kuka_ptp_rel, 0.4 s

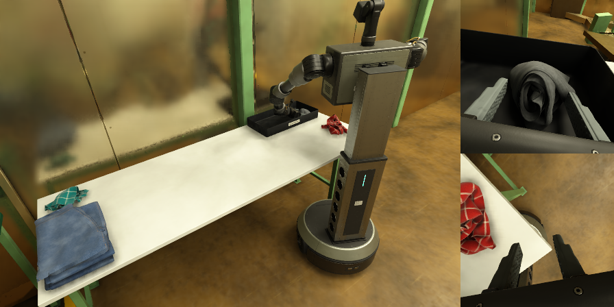R joints 86 46 -98 137 -84 -10 2, 366 -280 222, 0 0 -100, -2 -100 0, 43. L joints 50 22 -106 47 19 31 -118, 632 106 39, 42 -84 -35, -90 -42 -9, 80. Torso joints 875. Base. Camera -1306 793 964, 84 -4 -54, -9 -99 -7

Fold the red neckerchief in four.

R: PTP_REL {A1 0.03, A2 -0.07, A3 -0.01, A4 0.08, A5 -0.04, A6 0.00, A7 0.16}
L: PTP_REL {A1 0.88, A2 4.18, A3 -0.95, A4 5.98, A5 0.51, A6 -1.81, A7 -0.51}
L: GRIP(87.8)
